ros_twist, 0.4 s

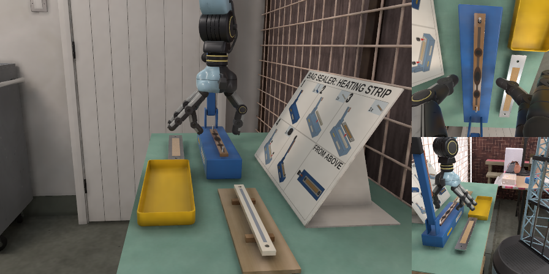R 677 -17 861, 0 0 -100, -76 65 0, 82, tips 0 -61 176, 30 124 158, 0 45 175, -30 124 157. Camera -19 -658 1094, 69 67 -27, 70 -71 2

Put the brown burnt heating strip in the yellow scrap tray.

twist: {linear: {x: 0.002, y: -0.011, z: 0.000}, angular: {x: 0.00, y: 0.00, z: 0.00}}
gripper: {position: 0.053}
thumb: {thumb_x: 0.000, thumb_y: 0.025, thumb_z: -0.009}
index: {index_x: 0.000, index_y: 0.000, index_z: 0.000}
middle: {middle_x: 0.000, middle_y: -0.034, middle_z: -0.025}
ring: {ring_x: 0.000, ring_y: 0.000, ring_z: 0.000}
